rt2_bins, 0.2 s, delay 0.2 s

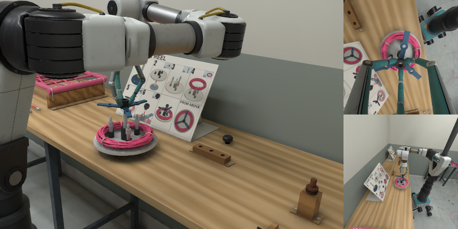R 452 -33 174, 0 0 -100, -47 88 0, 24, tips 0 -19 199, 16 9 200, -16 9 199. Camera -394 -666 522, 83 44 -35, 48 -88 2

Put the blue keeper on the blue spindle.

0 128 127 122 127 128 129 242 128 128 128 128 128 128 128 128 128
